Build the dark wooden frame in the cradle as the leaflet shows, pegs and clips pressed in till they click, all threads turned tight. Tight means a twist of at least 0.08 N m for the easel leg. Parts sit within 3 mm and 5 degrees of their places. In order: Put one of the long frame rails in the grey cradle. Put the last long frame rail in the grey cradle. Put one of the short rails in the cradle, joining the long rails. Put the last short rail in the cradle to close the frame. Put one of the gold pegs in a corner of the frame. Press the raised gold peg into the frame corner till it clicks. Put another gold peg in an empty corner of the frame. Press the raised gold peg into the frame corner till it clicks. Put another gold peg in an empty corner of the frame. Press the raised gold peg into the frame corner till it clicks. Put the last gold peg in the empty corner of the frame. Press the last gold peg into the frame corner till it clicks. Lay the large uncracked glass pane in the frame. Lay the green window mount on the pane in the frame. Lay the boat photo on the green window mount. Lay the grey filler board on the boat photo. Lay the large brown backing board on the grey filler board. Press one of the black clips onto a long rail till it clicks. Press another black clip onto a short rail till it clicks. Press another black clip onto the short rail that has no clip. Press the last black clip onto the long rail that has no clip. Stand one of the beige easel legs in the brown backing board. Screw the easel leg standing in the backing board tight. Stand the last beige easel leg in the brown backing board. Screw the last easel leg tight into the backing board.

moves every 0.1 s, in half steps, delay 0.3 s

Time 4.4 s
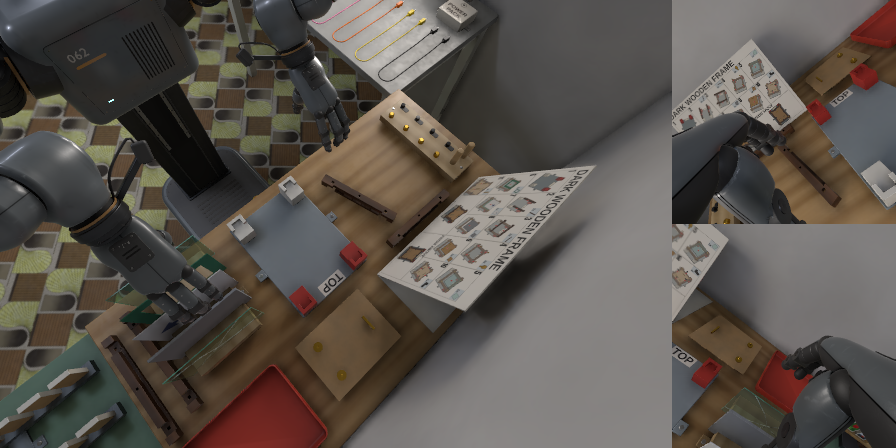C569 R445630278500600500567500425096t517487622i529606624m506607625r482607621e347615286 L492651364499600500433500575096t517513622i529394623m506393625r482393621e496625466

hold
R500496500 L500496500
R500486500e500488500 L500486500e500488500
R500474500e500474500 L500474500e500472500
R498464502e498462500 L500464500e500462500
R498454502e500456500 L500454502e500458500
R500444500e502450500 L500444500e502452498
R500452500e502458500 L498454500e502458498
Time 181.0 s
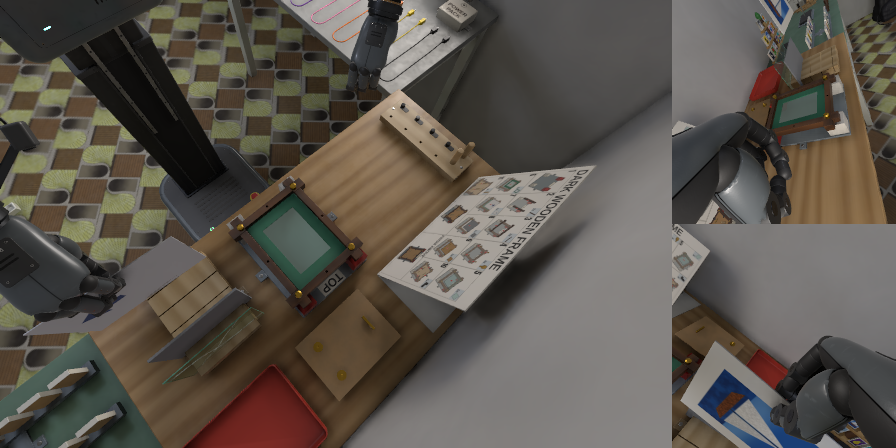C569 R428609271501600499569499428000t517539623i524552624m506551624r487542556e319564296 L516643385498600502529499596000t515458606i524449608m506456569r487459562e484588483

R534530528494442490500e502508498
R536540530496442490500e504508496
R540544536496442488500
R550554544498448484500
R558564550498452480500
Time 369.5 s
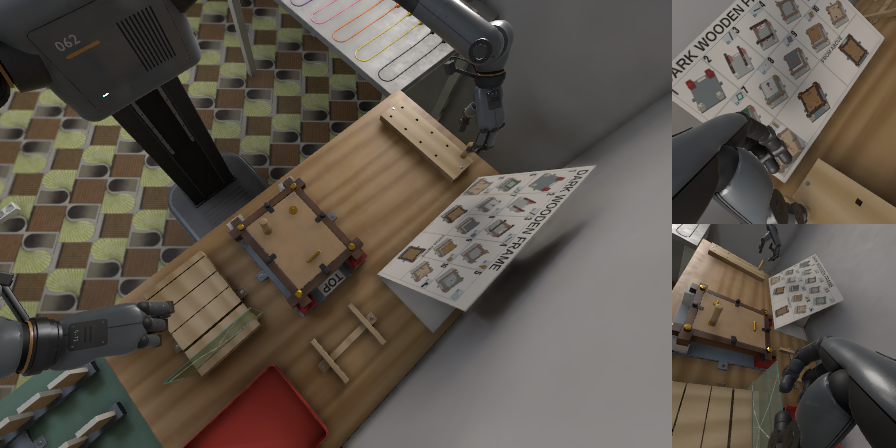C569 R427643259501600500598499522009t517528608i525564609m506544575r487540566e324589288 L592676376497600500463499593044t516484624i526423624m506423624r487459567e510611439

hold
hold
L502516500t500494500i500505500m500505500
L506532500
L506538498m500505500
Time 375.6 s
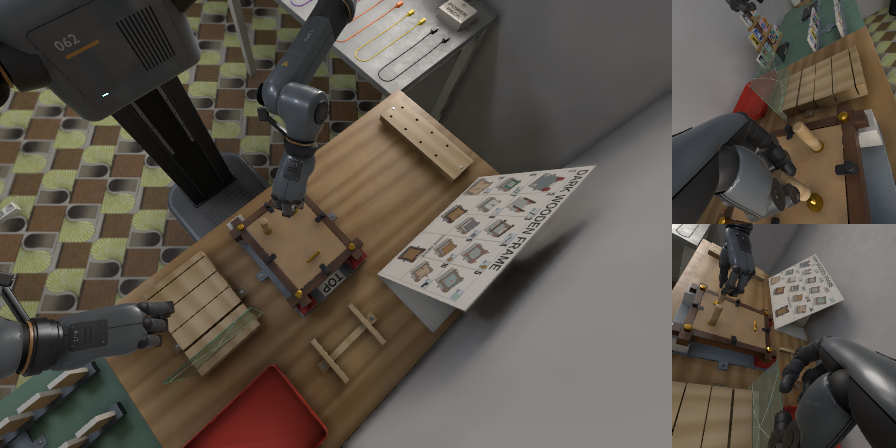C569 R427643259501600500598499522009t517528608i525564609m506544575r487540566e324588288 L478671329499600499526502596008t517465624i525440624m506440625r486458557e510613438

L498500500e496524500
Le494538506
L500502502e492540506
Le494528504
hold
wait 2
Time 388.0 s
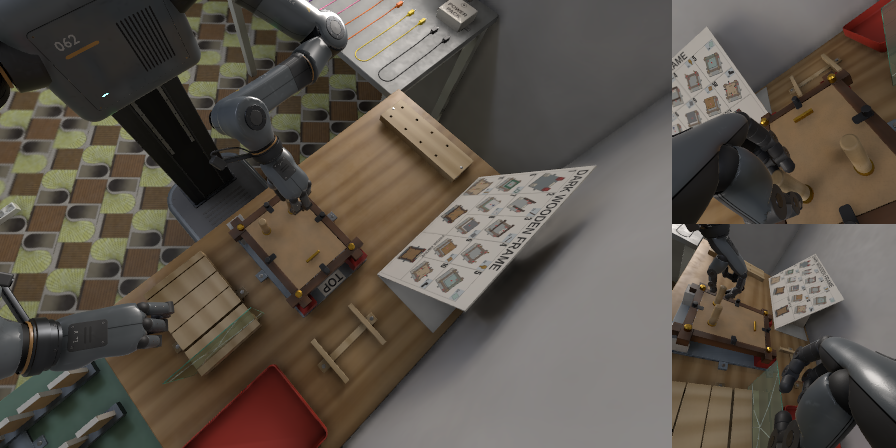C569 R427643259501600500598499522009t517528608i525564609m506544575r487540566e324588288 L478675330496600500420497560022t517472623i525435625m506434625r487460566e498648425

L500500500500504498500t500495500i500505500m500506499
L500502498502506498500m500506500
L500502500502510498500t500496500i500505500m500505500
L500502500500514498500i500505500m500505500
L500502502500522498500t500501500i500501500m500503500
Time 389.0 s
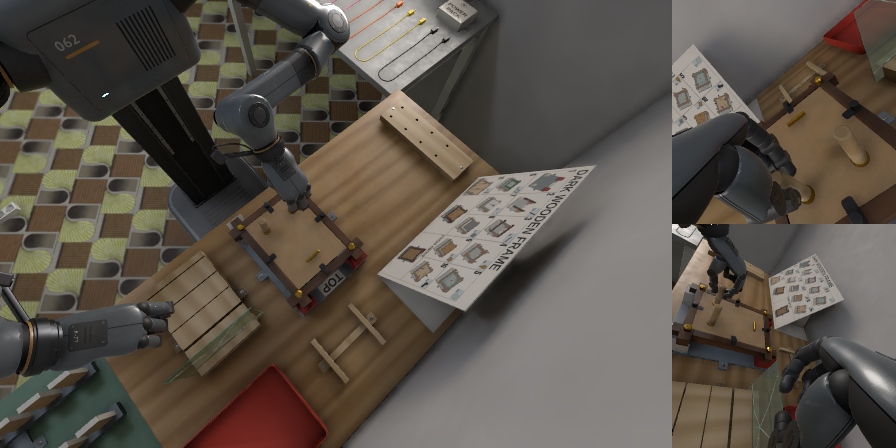C569 R427643259501600500598499522009t517528608i525564609m506544575r487540566e324588288 L478675330500600501436499577010t517468623i525440624m506442624r487460566e499646428

L502500502500602500500
L502498500500600502500r500500497
L504498500500600502500
L504500500498600500500r500499497
L502498500498602500500
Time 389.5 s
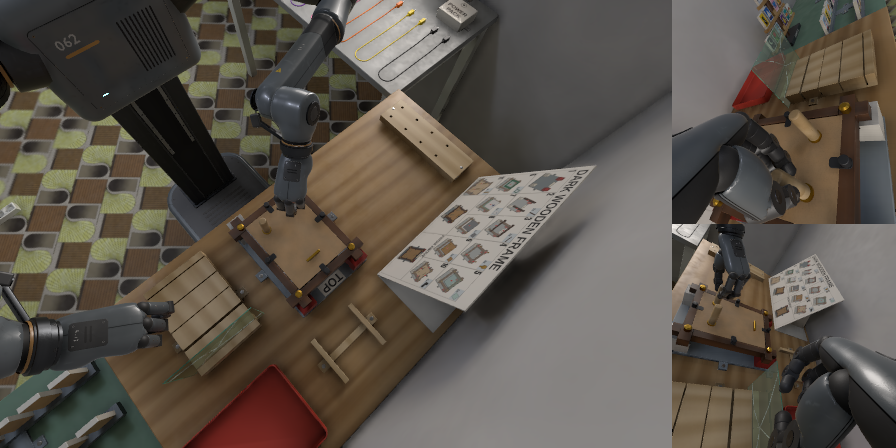C569 R427643259501600500598499522009t517528608i525564609m506544575r487540566e324588288 L478676331501600501523499597008t517466623i525440625m506442624r487460561e506629440

L500498500500604500500
L500498498500602500500i499515494r500499498
L500498498502602500500
L498498500502602498500
L498498500500602498500
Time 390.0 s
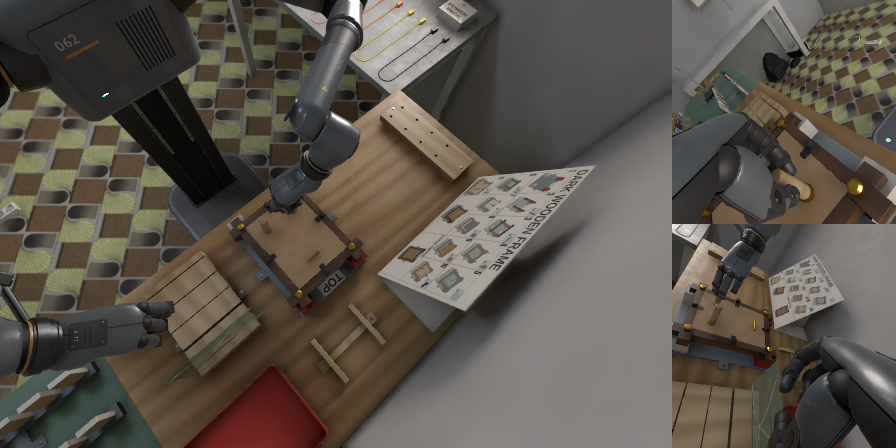C569 R427643259501600500598499522009t517528608i525564609m506544575r487540566e324588288 L479676331500600498593501538008t517465623i525440625m506442624r487459558e509624427

L500498500500604500500
L500498498502602500500
L500498498502594498500
L498498500500556498500
L498498500
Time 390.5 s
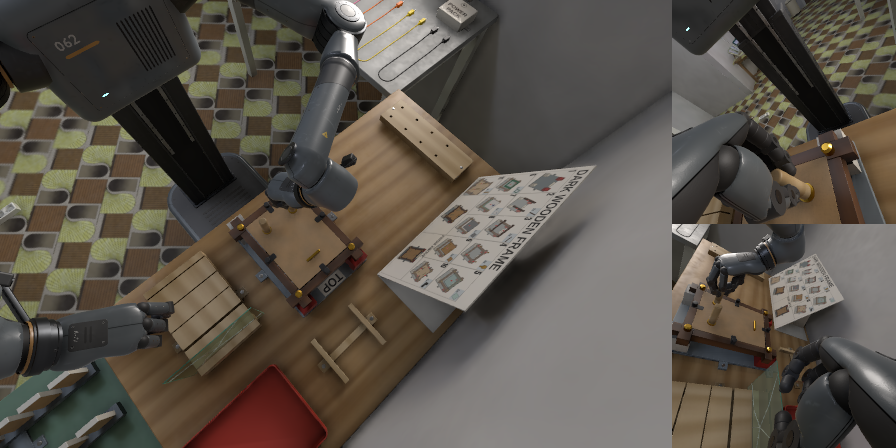C569 R427643259501600500598500522009t517528608i525564609m506544575r487540566e324588288 L479676330497600498584502446008t517466623i525440624m506442624r487458556e506625403

L500498502500504498500
hold
hold
Lt501482493i499510496m500509496r500499500
L500498500500496498500t500495499i500503499m500503499r500499500
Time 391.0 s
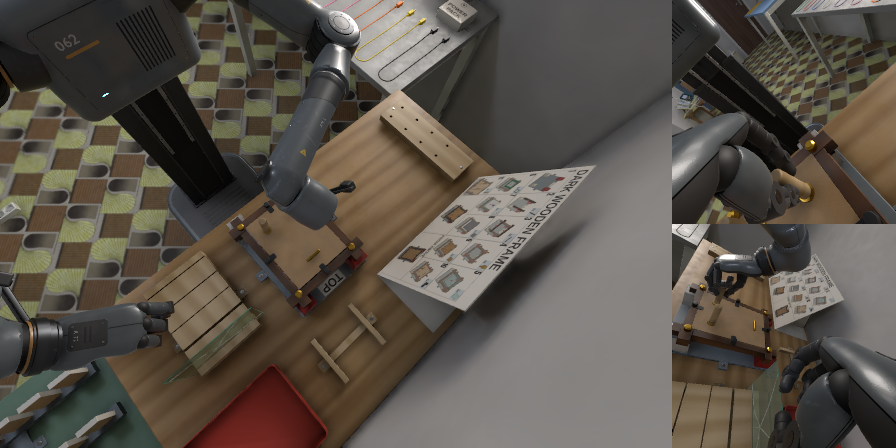C569 R427643259501600500598499522009t517528608i525564609m506544575r487540566e324588288 L479676330497600499561501421008t517466623i525440624m506442624r487458556e503624394

L500498500502492498500t500501500i500499500m500499500r500501500
L500498500502480498500t500501500i500499500m500498500r500501500
L498498500502462498500t500501500i500498500m500498500
L500500502500434498500t500502500i500498500m500498500
L500500502500410500500t500504500i500496500m500496500
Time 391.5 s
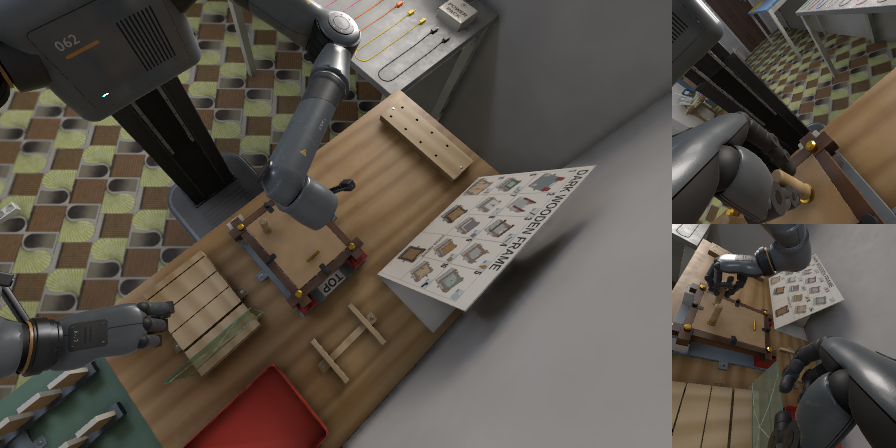C569 R427643259501600500598499522009t517528608i525564609m506544575r487540566e324588288 L479675330498600500565501424011t517468623i525439625m506441625r487458556e503624394

L500500504500398500500m500497500
L500500504500398500500t500502500i500498500m500497500r500501503
L500500502500396502500r500501505
L500500500498396502500r500502506
L500500500498398500500m500499500r500501506
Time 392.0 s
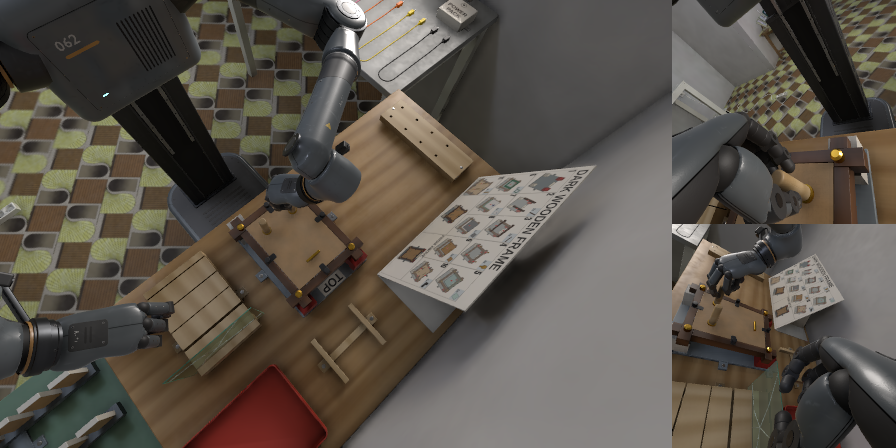C569 R427643259501600500598499522009t517528608i525564609m506544575r487540566e324588288 L479675330500600501599500488020t517472623i525435625m506436625r487458556e506627407

L500500502500398500500r500500505
L498500502500396500500
L496500502498398500500r500500502
L496500500498400500500
L496502498498400500500r500500501
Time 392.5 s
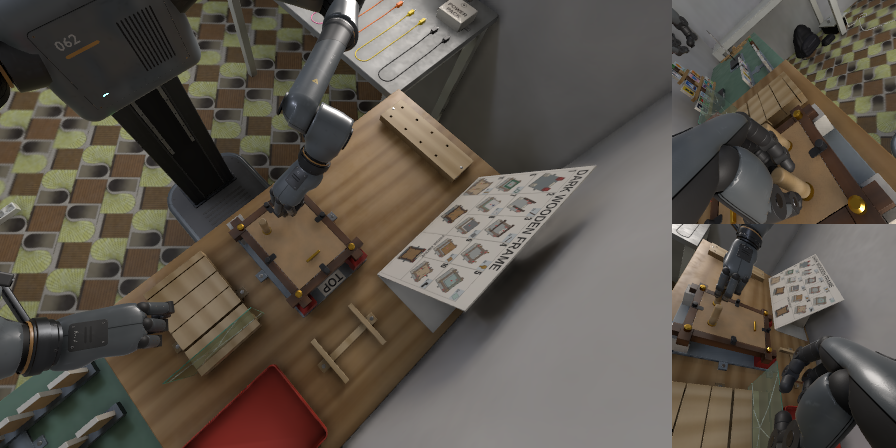C569 R427643259501600500597499522009t517528608i525564609m506544575r487540566e324588288 L479675331499600502566499575021t516472623i525435625m506435625r487460565e508627431

L496500498498398500500
L498500498498396500500
L498500496500396500500
L498500496500398498500
L498498498500414498500
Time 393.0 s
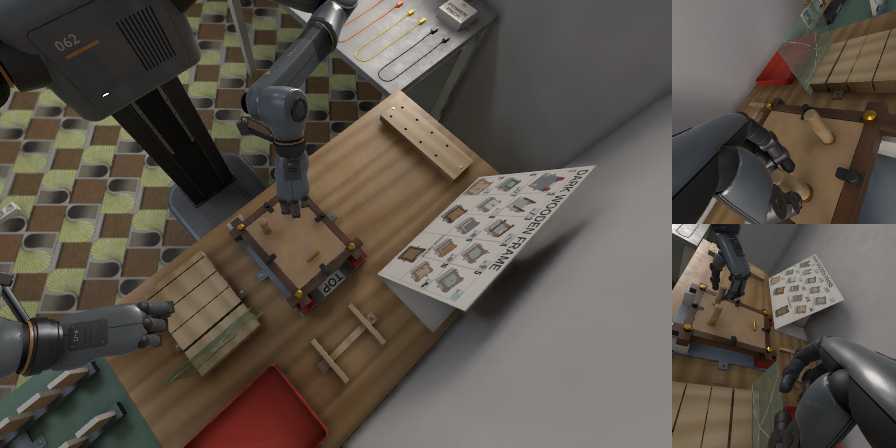C569 R427643259501600500598499522009t517528608i525564609m506544575r487540566e324588288 L478675330497600501476498597021t516472623i525435625m506434625r487460567e504635439

L498498500500452498500
L500500500
hold
hold
Lt500496500i500504500m500504500
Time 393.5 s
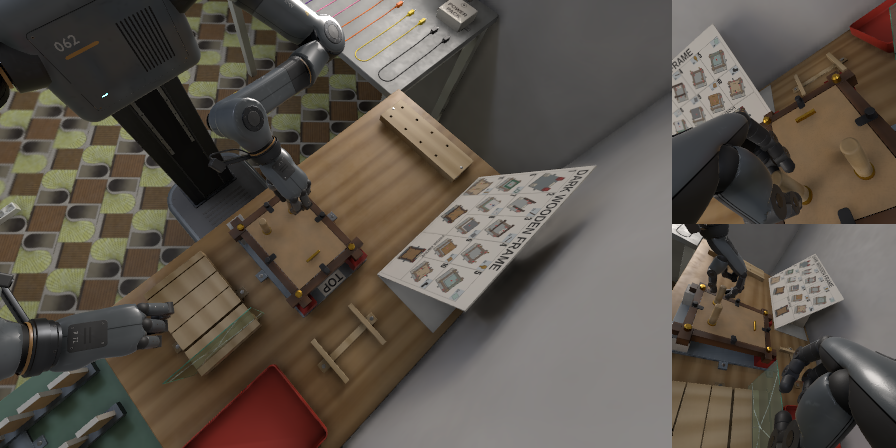C569 R427643259501600500598499522009t517528608i525564609m506544575r487540566e324588288 L478675329497600499419498559021t516472623i525435625m506434625r487460567e497650425

L500500500502504498500i500505500m500505500
L500500502502508498500t500496500i500505500m500505500
L500500502502510498500t500499500i499505500m500505500
L500500502502516498500t500501500i499505500m500505500
L500500502500526500500t500497499i500502499m500501499
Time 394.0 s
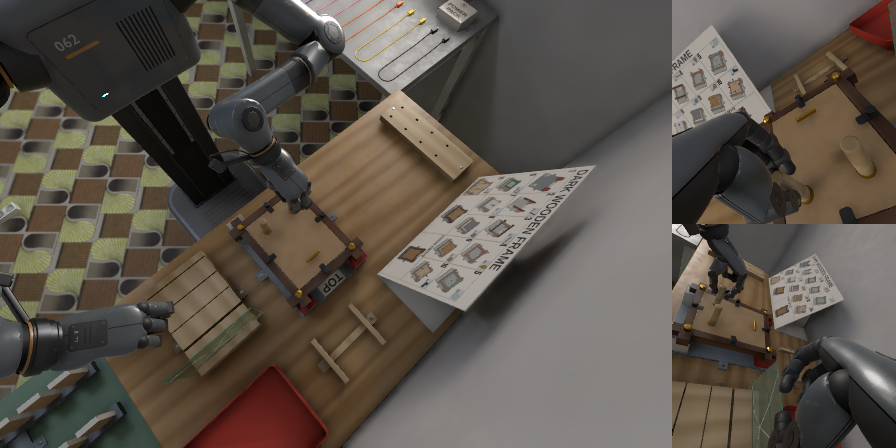C569 R427643259501600500598499522009t517528608i525564609m506544575r487540566e324588288 L479675330498600500420499561014t517469623i525438625m506438625r487460567e497650424

L500502502500544500500t501485496i500506497m500505497r500500498
L500502502500572500500t503475491i499510495m500509495r500500497
L500500502500592500500t503472489i499513495m500511495
L502500504500600502500t503474489r500500497
L502500502500602502500i499514495m500512495r500500497
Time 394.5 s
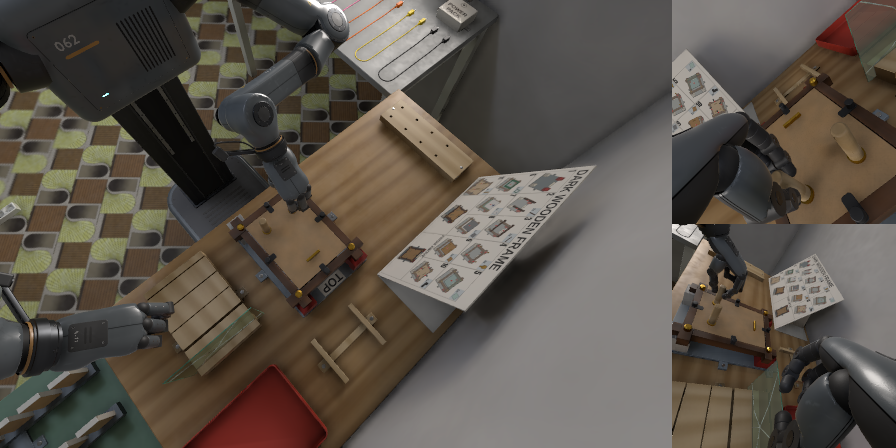C569 R427643259501600500598499522009t517528608i525564609m506544575r487540566e324588288 L478676330500600501441499581010t517467623i525441624m506442624r487460566e499646430

L502500502498602500500m500512494
L502500500498598500500r500500497
L502500500500600500500
L502498500500602500500
L502498498500602502500r500499497
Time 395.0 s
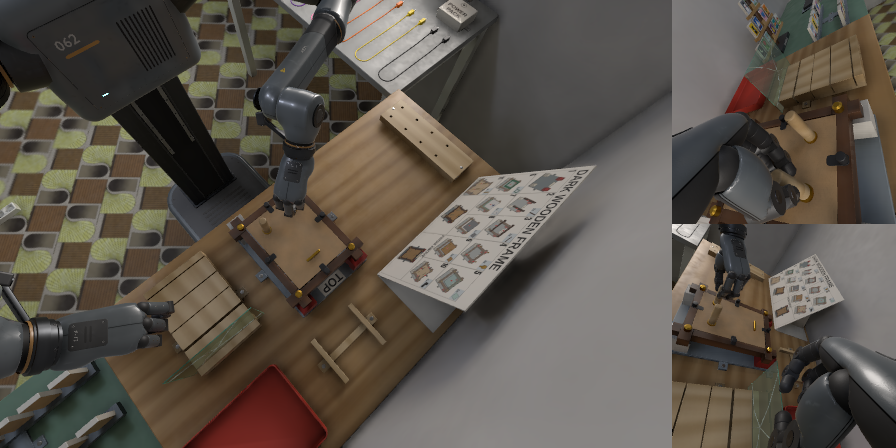C569 R427643259501600500598499522009t517528608i525564609m506544575r487540566e324588288 L478676331501600500531499595008t517465623i525441624m506441624r487460561e506629440

L500498498500602502500
L500498498500602500500
L498498500500602498500
L498498500502604498500i499515494r500498499
L498500498502602498500
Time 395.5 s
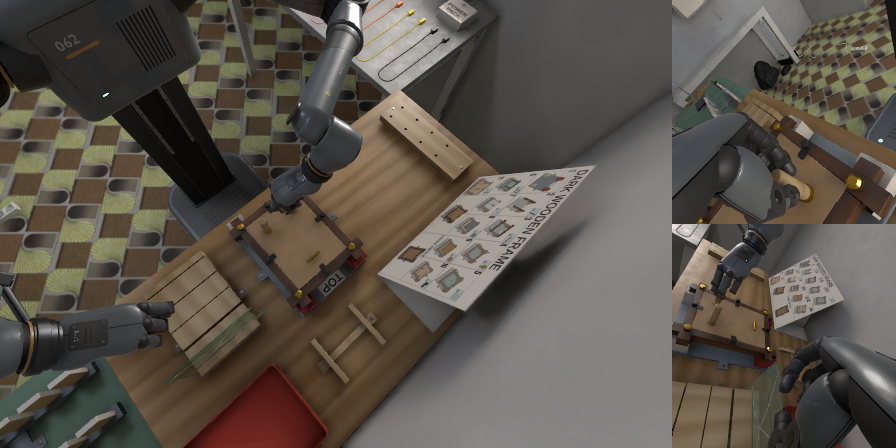C569 R427643259501600500598499522009t517528608i525564609m506544575r487540566e324588288 L479676331499600498595501530008t517465623i525441624m506441624r487459557e509626425

L498498498500602500500
L500498500500604500500
L500498500502580498500
L498498500502538498500
L498498500500510498500
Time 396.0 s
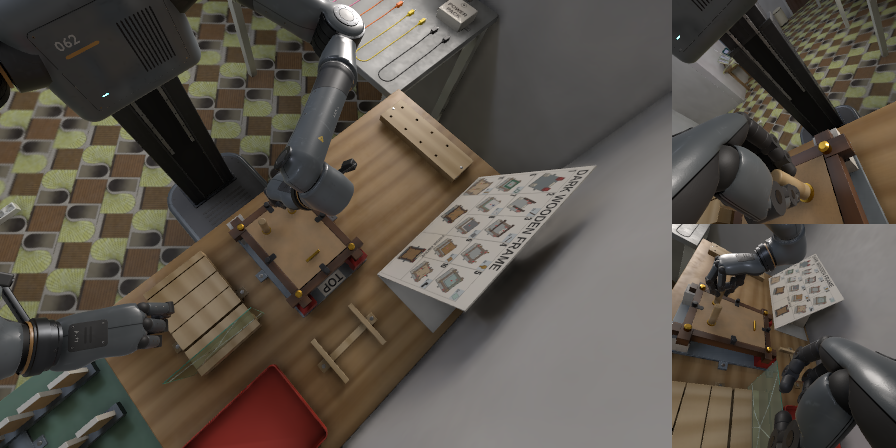C569 R427643259501600500598500522009t517528608i525564609m506544575r487540566e324588288 L479676330497600498580501440008t517465623i525441624m506441624r486457556e505626401

L500498502
hold
Lt501487496i499507498m500506498
L498498500502496498500t501500500i500501500m500501500
L498498500502486498500t500501500i500499500m500499500
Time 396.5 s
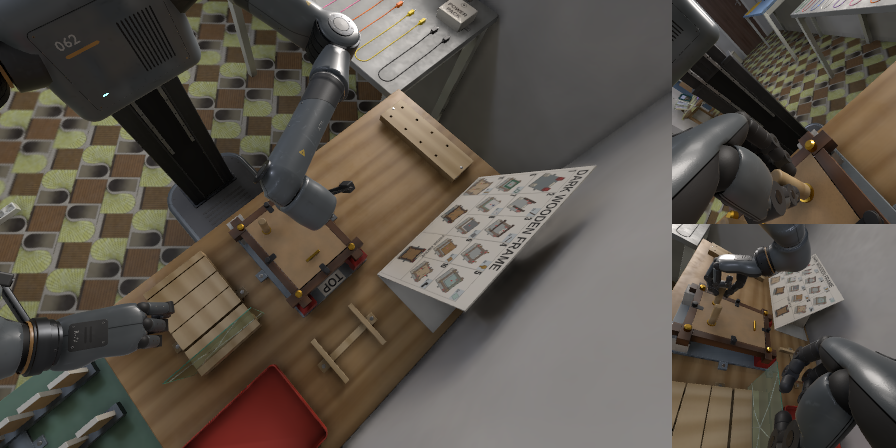C569 R427643259501600500598499522009t517528608i525564609m506544575r487540566e324588288 L479676330497600499561501421008t517465623i525441624m506441624r486457556e502625394

L500498500502474498500t500501500i500499500m500498500
L502500502500452498500t500501499i500498499m500498499
L500500502500424498500t500502500i500497500m500497500
L500500502500404500500t500503500i500496500m500496500
L500500502500398502500m500497500
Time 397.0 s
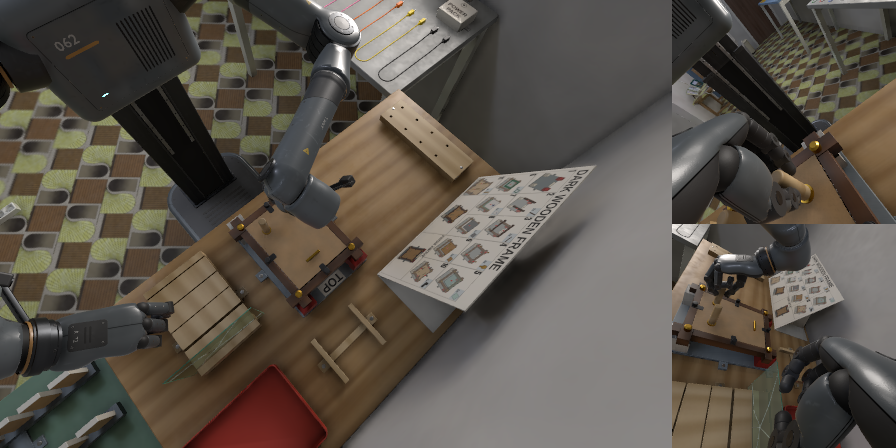C569 R427643259501600500598499522009t517528608i525564609m506544575r487540566e324588288 L479675330499600500572501431013t517468623i525439625m506439625r486457556e503625395

L500500502498398502500m500498500r500502504
L500500502498396500500r500503506
L500500502500396500500r500502507
L500498500500398500500r500501506
L498500500500398500500r500500505
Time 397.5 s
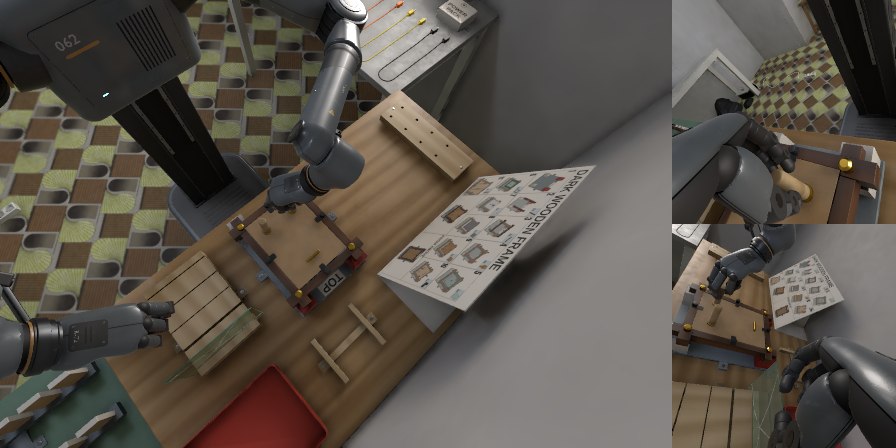C569 R427643259501600500597499522009t517528608i525564609m506544575r487540566e324588288 L479676330500600501599500515020t517471623i525435625m506435624r487458558e507629414

L498500500500398498500t500501500m500499500
L496500500500398498500
L496500500498398500500
L498500500498398500500
L498500498500398500500
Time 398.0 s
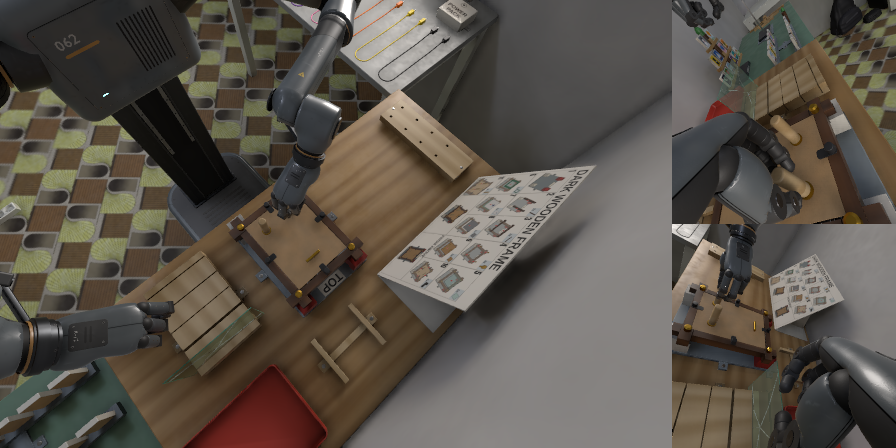C569 R427643259501600500598499522009t517528608i525564609m506544575r487540566e324588288 L479676331500600503544497590020t517472623i525435625m506435624r487460566e507628436

L498500496500396500500
L500500496500396498500
L500500498502398498500
L500498498502428498500
L500498500500470498500
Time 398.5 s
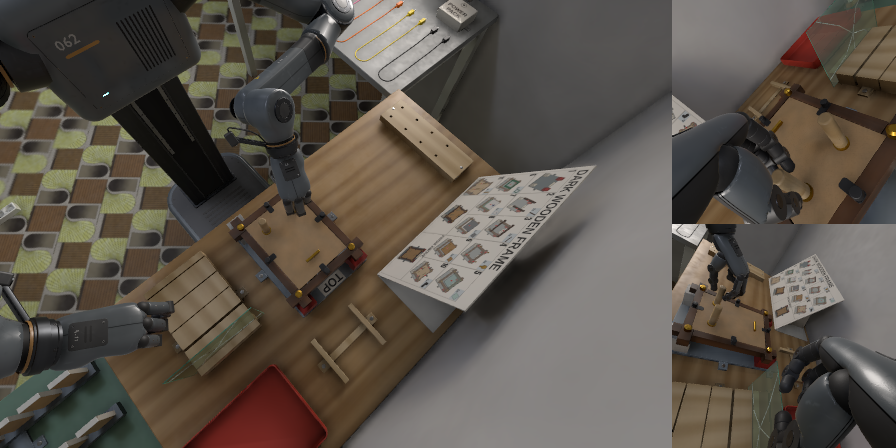C569 R427643259501600500597499522009t517528608i525564609m506544575r487540566e324588288 L478675330496600502451496587021t517472623i525435625m506434624r487460567e502641435

L500500502
hold
Li500501500m500501500
L498500498502502498500t500496500i500505500m500505500
L498500498500504496500
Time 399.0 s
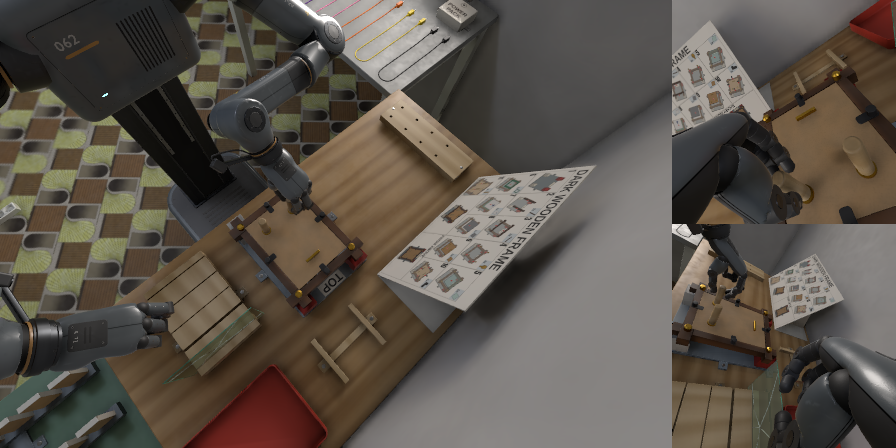C569 R427643259501600500598499522009t517528608i525564609m506544575r487540566e324588288 L479675330496600501420496559021t517472623i525435625m506434624r487460567e497650424

L498502500500508496500i500505500m500505500
L498502504500512496500t500499500i499505500m500505500
L500500502498522498500t500502500i500503500m500505500
L500500502500532500500t500499500i500502499m500501499
L500502502500554500500t501488496i499506497m500504497r500500498
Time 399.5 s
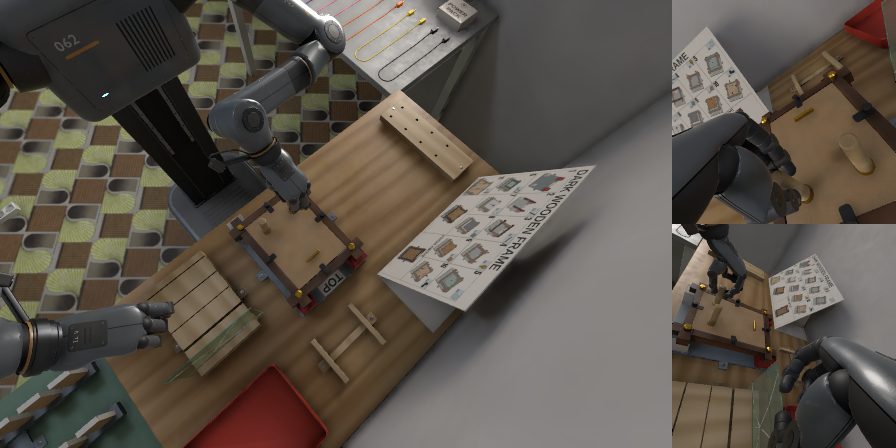C569 R427643259501600500598499522009t517528608i525564609m506544575r487540566e324588288 L478676330499600501422498563013t517469623i525439625m506439625r487460567e497649424

L500502502500582500500t502477492i499512495m500509495r500500497
L500500504500598500500t503473490i499514495m500511495
L502498504498600502500t503475491i499514495m500511495r500500497
L502498502498602502500r500500497
L502498500500602500500i499515494m500512494
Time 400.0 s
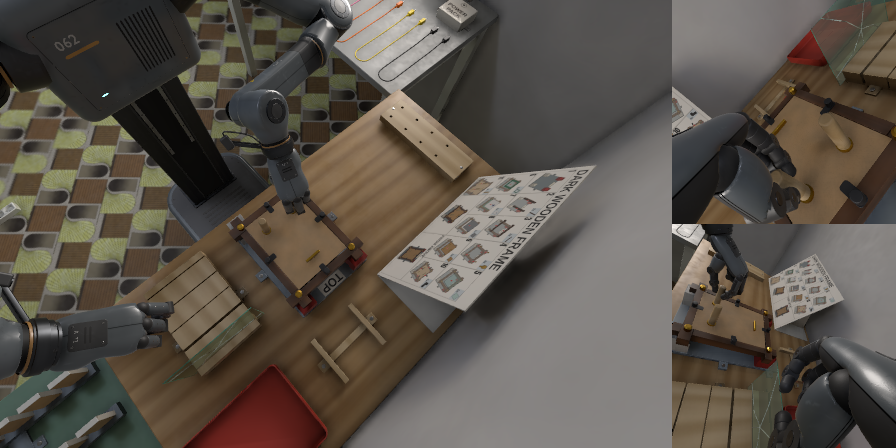C569 R427643259501600500598499522009t517528608i525564609m506544575r487540566e324588288 L478676330500600501464499593009t517467622i525441624m506442623r487459564e501642434

L504500500500600500500r500500497
L504498500500600502500
L502498498500600502500
L500498498500604500500t502477490r500499497
L500498498500604500500
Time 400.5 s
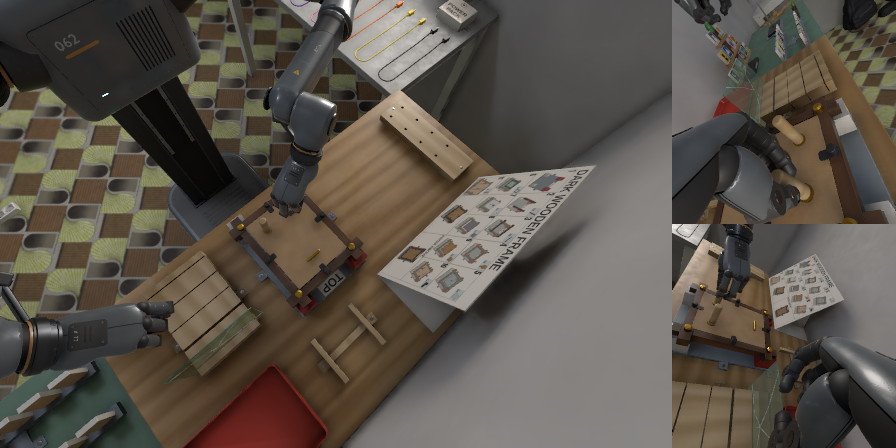C569 R427643259501600500598499522009t517528608i525564609m506544575r487540566e324588288 L478676331500600500555500584008t517466623i525441624m506442624r487459560e508625438

L500498498500604500500
L498498498500604500500
L498498500500604500500r500499499
L500498500500602500500
L500498498500602500500
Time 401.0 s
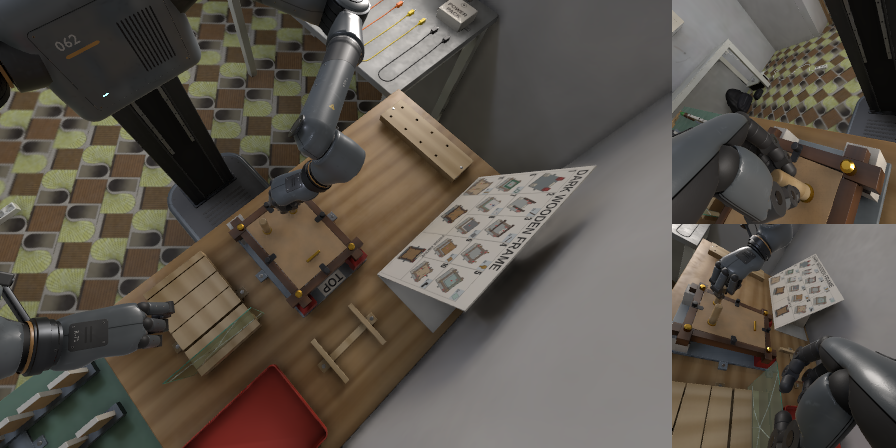C569 R427643259501600500598500522009t517528608i525564609m506544575r487540566e324588288 L479676330499600498600501503008t517466623i525441624m506442624r487458557e508626418

L498498498500598500500
L498496498502564498500
L498496500502524498500
Lt502479492i499514495m500511495
Lt501485495i499511497m500508497
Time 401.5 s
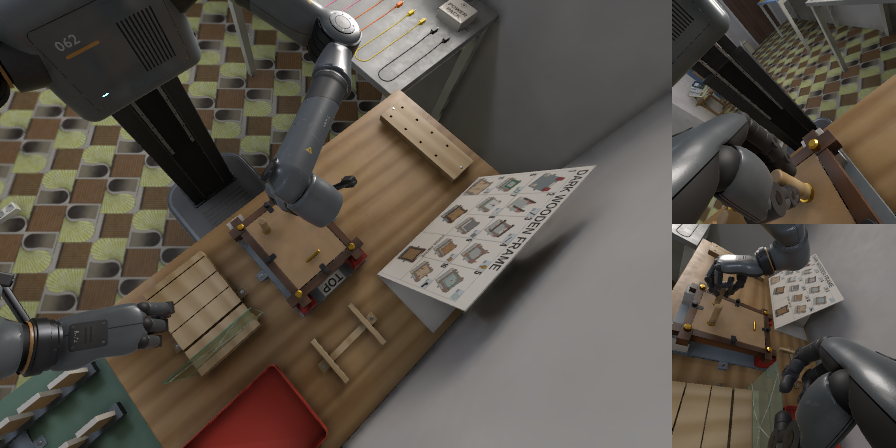C569 R427643259501600500598499522009t517528608i525564609m506544575r487540566e324588288 L479676330496600499564502423008t517466623i525441624m506442624r486458556e503625396

Lt501487496i499509497m500506497
L500498500500498498500t500495499i500503499m500502499
L500498500500494498500t500499500i500499500m500499500
L500498500500482498500t500500499m500499500
L500498500500468498500t500501500i500498500m500498500
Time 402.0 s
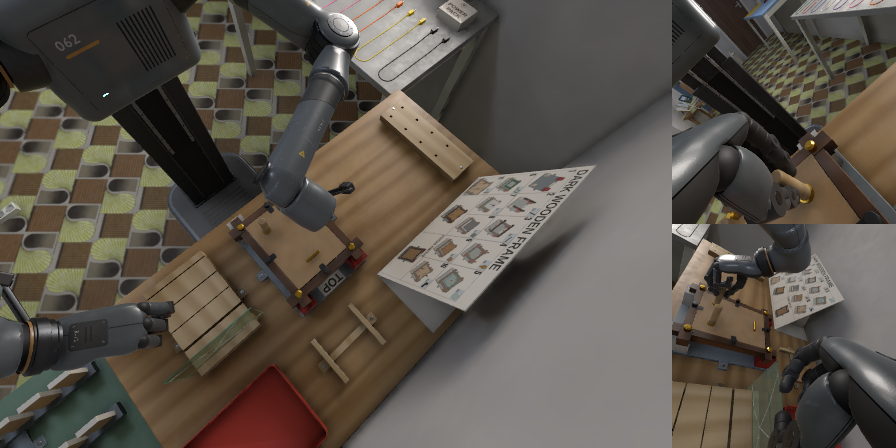C569 R427643259501600500598499522009t517528608i525564609m506544575r487540566e324588288 L479676330497600500561501420009t517467623i525441625m506442624r486458556e502625394

L500500502500440498500t500502499i500498499m500498499
L498500502500412500500t500503499i500496499m500497499
L500500504500400502500
L500500504500398502500t500501500m500497500r500500501
L500500502500398500500t500500501m500498501r500501505
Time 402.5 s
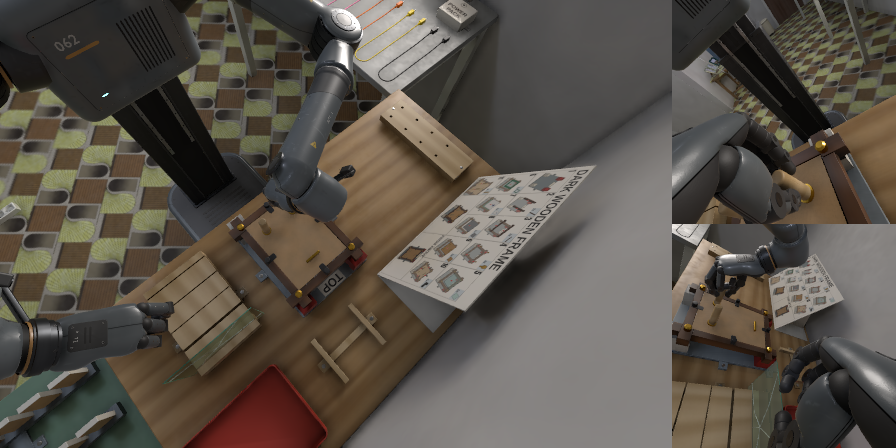C569 R427643259501600500598499522009t517528608i525564609m506544575r487540566e324588288 L479676330500600500585500447014t517469623i525438624m506439624r486458556e504626398

L500500500500398500500t500500501m500498501r500502507
L500500500500398500500r500502507
L500500502500396500500t500501501r500501505
L498500502498396500500m500499500r500500504
L498500502498398500500
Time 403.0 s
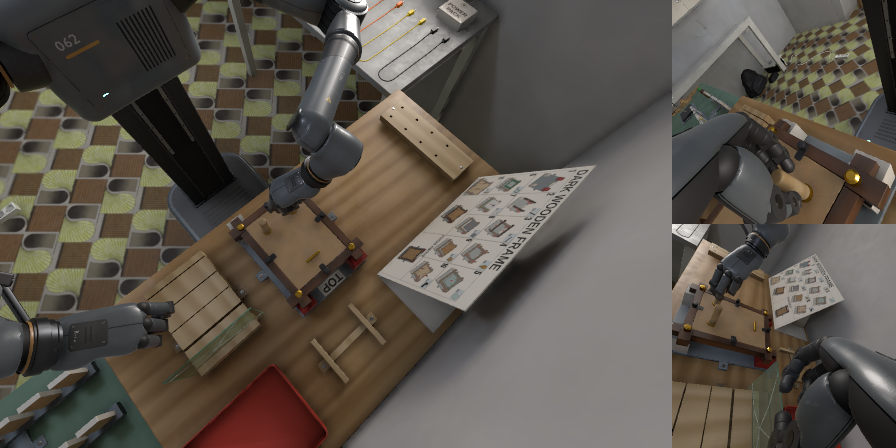C569 R427643259501600500597499522009t517528608i525564609m506544575r487540566e324588288 L479676330500600502592499540020t517471623i525435624m506435624r487459562e508629421

L496500500498398500500
L496500498500400500500i500499501
L496502498500398500500
L498502498500396498500
L498500498500396498500
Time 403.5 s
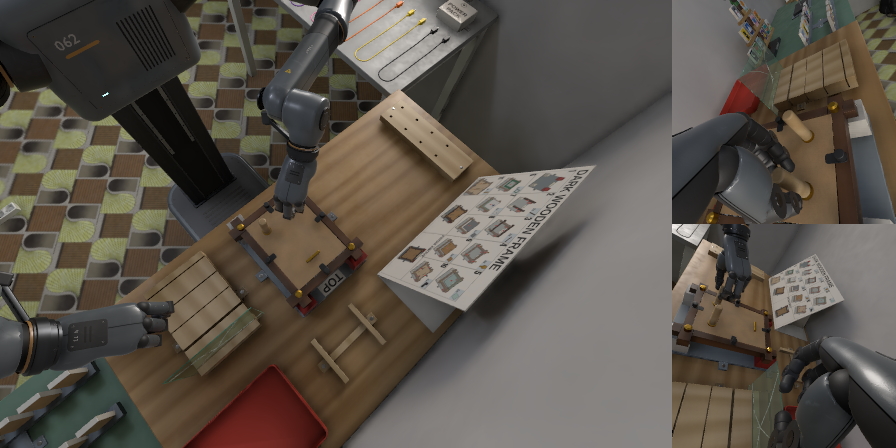C569 R427643259501600500597499522009t517528608i525564609m506544575r487540566e324588288 L478675331499600503520498598021t516472624i525435624m506434624r487460567e506629439

L498498498500398498500
L498500498500408498500
L498498498500444498500
L498498500500480498500
hold
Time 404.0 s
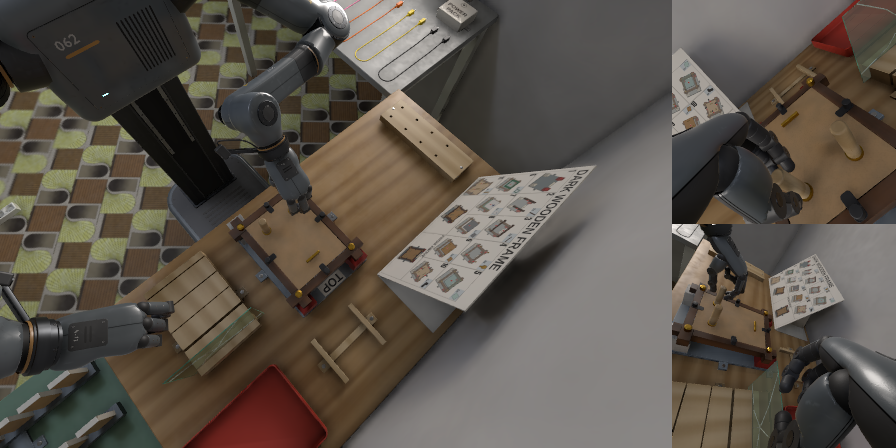C569 R427643259501600500598499522009t517528608i525564609m506544575r487540566e324588288 L478676330496600501431497572022t516472624i525434625m506434624r487460567e499646430

hold
Lt500495500i500505500m500503501
L500502500500504498500t500494500i499507500m500504501
L500502500500508498500t500494500m500505500
L500502502500510498500t500494499i499507499m500506499
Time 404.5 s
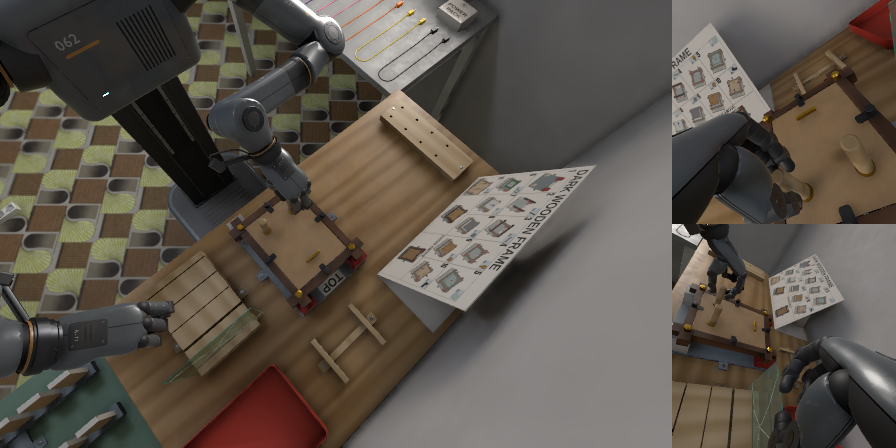C569 R427643259501600500598499522009t517528608i525564609m506544575r487540566e324588288 L478675330497600500420497560022t516472624i525434625m506434624r487460567e496650424

L502500502500514498500t500499499i500502499m500506499
L502500502500524498500t501493498i500506498m500503499
L500502502500538500500t502482494i499510497m500506497r500500498
L500502502500566500500t502477492i499512496m500507496r500500497
L500500502500590500500t503474490i499514495m500510495
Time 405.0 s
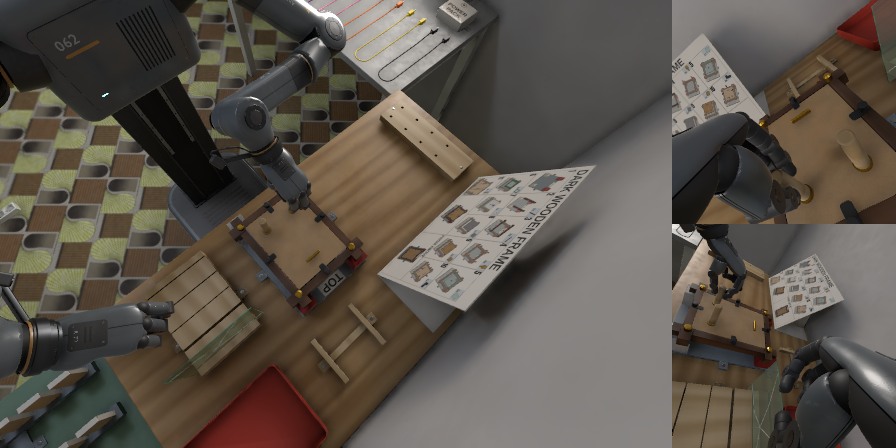C569 R427643259501600500598499522009t517528608i525564609m506544575r487540566e324588288 L478676330499600500426499568011t516468624i525440625m506441625r487460567e497649426

L502500504500598500500t503473489i499515494m500511495r500500497
L502500502500602502500t503472488i499516494m500512494r500500497
L502500502500602502500
L504500500500600500500r500500497
L504500500500600500500
